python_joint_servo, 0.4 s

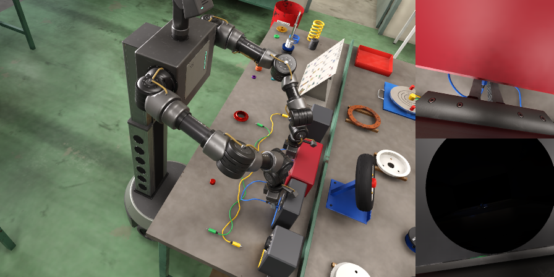R joints 85 18 -117 74 -54 -9 -32, 623 -187 69, 24 0 -97, 1 -100 1, 13. L joints 84 1 -119 56 -59 6 -30, 621 93 68, 10 1 -99, 0 -100 -1, 13. Torso joints 820. Base. Camera 519 -983 1255, -19 63 -75, 91 40 11
right.servo_j([1.476, 0.306, -2.045, 1.300, -0.943, -0.161, -0.567])
right.gripper.move(0.013)
left.servo_j([1.463, 0.009, -2.085, 0.974, -1.036, 0.098, -0.520])
left.gripper.move(0.013)
torso.move(0.820)
base.move(0.000, 0.000, 0.000)

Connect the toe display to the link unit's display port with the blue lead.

right.servo_j([1.475, 0.310, -2.043, 1.301, -0.927, -0.180, -0.568])
right.gripper.move(0.000)
left.servo_j([1.464, 0.013, -2.083, 0.977, -1.021, 0.078, -0.520])
left.gripper.move(0.000)
